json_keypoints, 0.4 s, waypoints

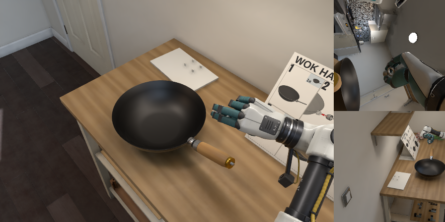R 523 -277 238, 45 84 -31, -51 53 68, 15, tips 15 31 124, 24 61 125, 6 61 125, -10 43 56, -22 42 51. Base. Camera 67 -318 732, 63 25 -74, 33 -94 -3
{"arm": {"points": [468.9, -377.2, 275.4, 532.2, -286.4, 225.8, 514.1, -267.6, 249.7], "thumb": [15.2, 30.9, 123.9], "index": [23.6, 61.0, 125.3], "middle": [6.5, 61.5, 125.3], "ring": [-10.3, 42.9, 56.0], "little": [-22.0, 41.7, 50.7]}, "base": [0.0, 0.0, 0.000]}

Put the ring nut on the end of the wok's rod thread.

{"arm": {"points": [469.2, -376.9, 275.4, 528.9, -282.4, 230.4, 517.9, -271.0, 244.9], "thumb": [16.6, 46.3, 118.9], "index": [22.1, 52.3, 122.5], "middle": [6.1, 52.7, 121.5], "ring": [-10.7, 42.4, 55.8], "little": [-21.3, 41.0, 51.4]}, "base": [-41.2, -49.7, -0.002]}
